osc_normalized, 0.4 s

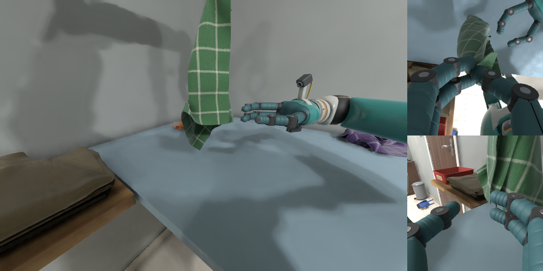R 493 -42 103, -42 91 -1, 91 42 0, 35, tips 0 -27 146, 12 25 147, -12 25 147. L 522 54 329, 0 -1 -100, -36 -93 1, 0, tips 0 5 144, 12 -8 147, -12 -5 145. Base. Head 10 22. Camera 193 16 174, 91 16 -38, 17 -98 0

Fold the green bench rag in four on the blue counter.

[-0.050, 0.074, 0.001, 0.000, 0.000, 0.000, 0.45, 0.000, 0.000, 0.000, 0.000, 0.000, 0.000, 0.000, 0.000, 0.000, 0.000, 0.000, 0.000, 0.000, 0.000, 0.000, 1.00, 0.000, 0.000, 0.000, 0.000, 0.000, 0.000, 0.000, 0.000, 0.000, 0.000, 0.000, 0.000, 0.000, 0.000]
